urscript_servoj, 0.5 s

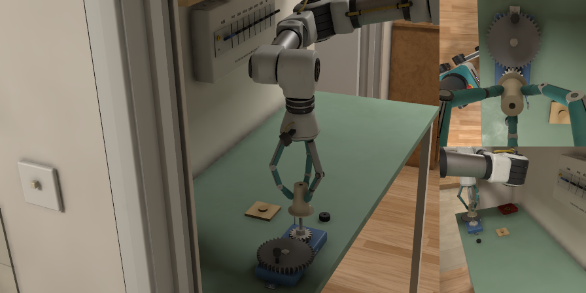R joints 78 26 -88 99 -101 90 -51, 449 1 143, 0 -2 -100, 56 -83 2, 28, tips 0 -21 198, 17 10 199, -18 10 198. Torso joints 480. Base. Camera 562 1262 844, 4 -91 -42, -100 -2 -6
servoj([1.3682, 0.4501, -1.5273, 1.7243, -1.7697, 1.5741, -0.8885])
rq_move(214)
set_thumb([0.000, -0.021, 0.198])
set_index([0.017, 0.010, 0.199])
set_middle([-0.018, 0.010, 0.198])
set_torso([0.480])
set_base([0.000, 0.000, 0.0000])

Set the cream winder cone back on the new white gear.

servoj([1.3096, 0.4466, -1.5624, 1.6942, -1.8286, 1.5134, -0.9056])
rq_move(236)
set_thumb([0.000, -0.009, 0.195])
set_index([0.001, 0.000, 0.193])
set_middle([-0.002, 0.002, 0.193])
set_base([0.000, 0.000, -0.0001])
